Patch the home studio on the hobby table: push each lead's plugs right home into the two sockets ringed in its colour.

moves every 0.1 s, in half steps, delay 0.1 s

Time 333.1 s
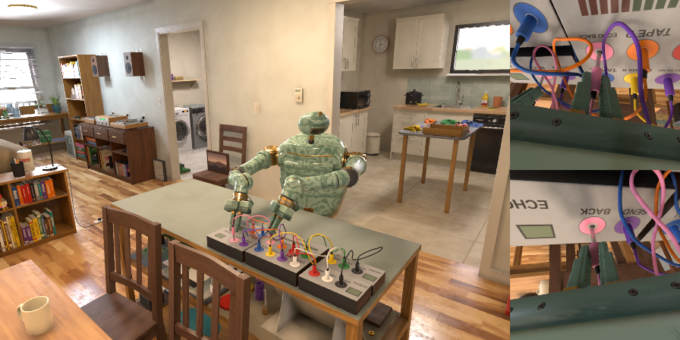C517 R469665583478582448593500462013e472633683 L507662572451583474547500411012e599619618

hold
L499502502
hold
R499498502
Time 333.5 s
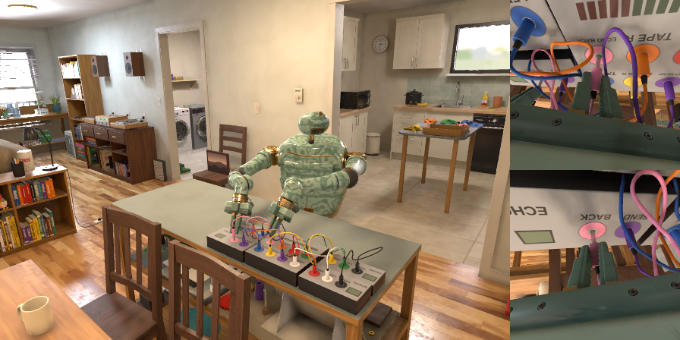C517 R469667583479582448593500462012e472634683 L508663572451583474547500412012e599620618

hold
hold
R500510500 L500510500e500498500
R498522499 L499522502
R498526499 L497526501
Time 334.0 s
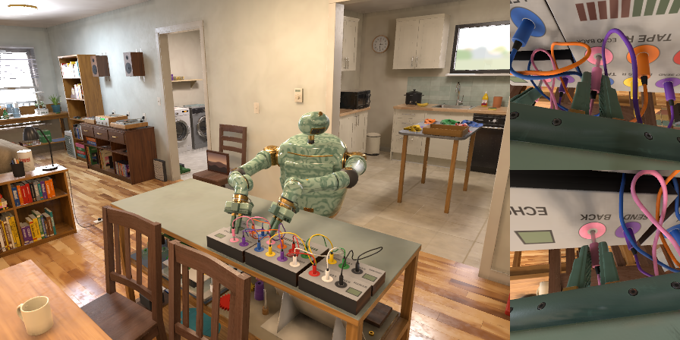C517 R469668583479582448593500462012e472635683 L508664572451583474546500411012e599619618

R498532496 L496530500
R498534496 L496530500
R498540496 L496536500
R497546498 L496540500
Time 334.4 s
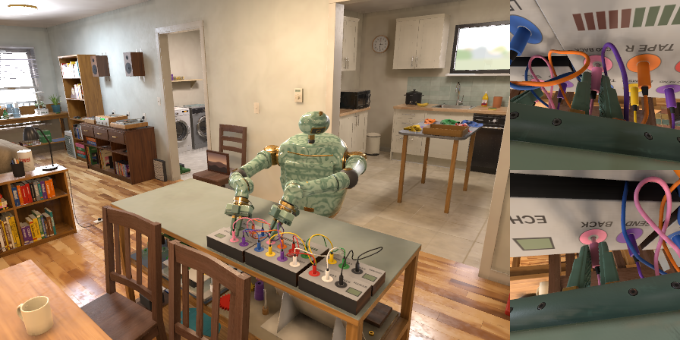C517 R470670583478581446593500462013e473636684 L508667572450583473547499412012e599621618

R495548497 L496538500
L496534500
hold
hold
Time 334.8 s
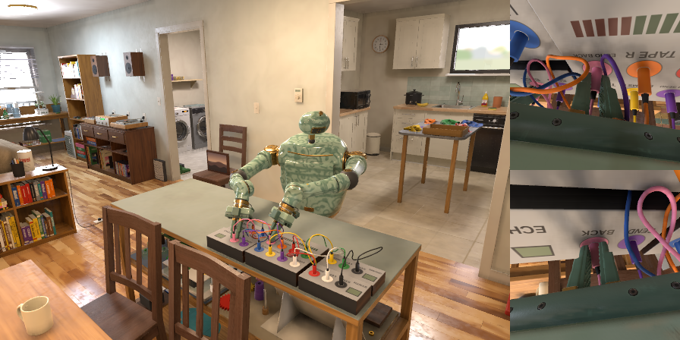C517 R470673583478581445593500463013e473638684 L508669572450582473547500412012e599622618

R498520499 L497522501
R500510500 L499510502
R500502500 L499502502
R501496503 L501498503
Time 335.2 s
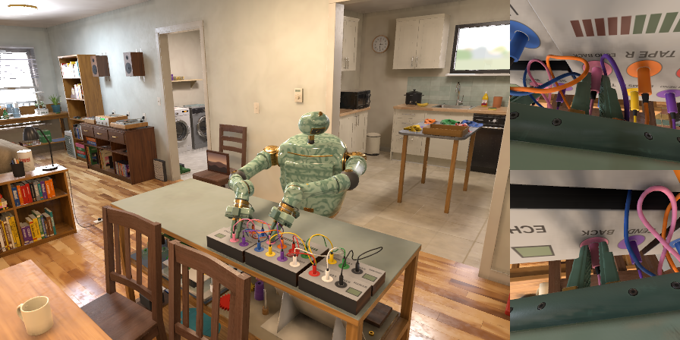C517 R470673583478581446593501462013e472638684 L508669572450583474547500412012e600622618

L501496503
hold
hold
hold
R501498503499500497514 L501498503500500500514
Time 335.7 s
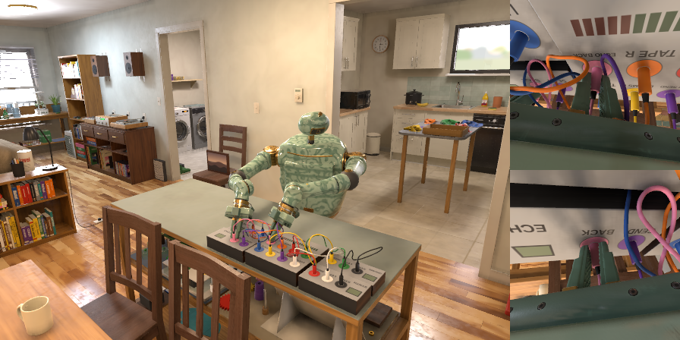C517 R470673583478582447593501463013e472638684 L508669572451583474547500411012e600622618

hold
hold
hold
hold
